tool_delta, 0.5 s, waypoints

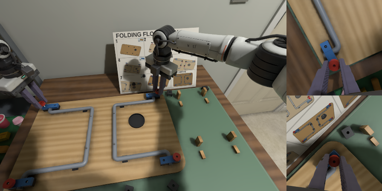R 70 466 453, 0 100 0, 71 0 -70, 25. L -450 466 376, 0 100 0, -16 0 -99, 25. Base. Camera 538, 0 74 67, 100 0 0

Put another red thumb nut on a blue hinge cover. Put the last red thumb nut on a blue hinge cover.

R500500507500500500494 L499500505500500500494 B500500500
